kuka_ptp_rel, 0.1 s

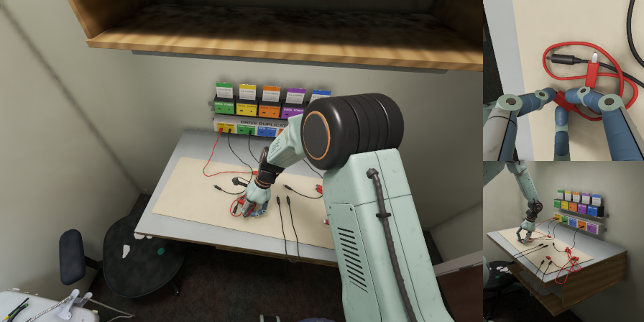R joints -20 46 101 25 42 38, 392 240 841, -29 24 -93, 72 -58 -37, 16, tips 0 -20 147, 13 3 144, -13 4 144. Torso joints 306. Base. Head 8 50. Camera 46 221 1554, 64 9 -77, 14 -99 0

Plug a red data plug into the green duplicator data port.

PTP_REL {A1 -0.01, A2 -0.48, A3 0.10, A4 -0.17, A5 0.35, A6 0.24}
GRIP(1.2)
